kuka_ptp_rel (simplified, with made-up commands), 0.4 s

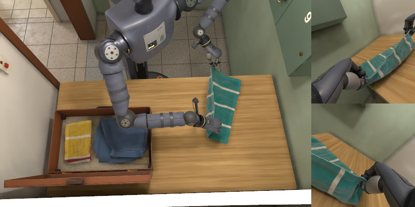R joints 45 23 -65 86 40 -39 15, 582 26 112, 15 22 -97, 70 66 25, 0, tips 16 43 124, 21 53 126, 4 49 126, -13 47 122, -27 49 109. L joints 33 81 -106 139 -40 -70 136, 311 286 110, 34 -19 -92, -89 -37 -25, 0, tips 15 -43 124, 22 -52 126, 3 -49 126, -13 -47 121, -28 -49 109. Torso joints 798. Base. Camera 662 -431 1402, -28 21 -94, 65 76 -2

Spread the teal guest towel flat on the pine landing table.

R: PTP_REL {A1 -4.57, A2 2.41, A3 -0.67, A4 3.05, A5 -3.37, A6 1.36, A7 0.94}
L: PTP_REL {A1 -2.13, A2 -6.00, A3 -6.98, A4 -3.01, A5 -5.37, A6 -6.69, A7 4.11}
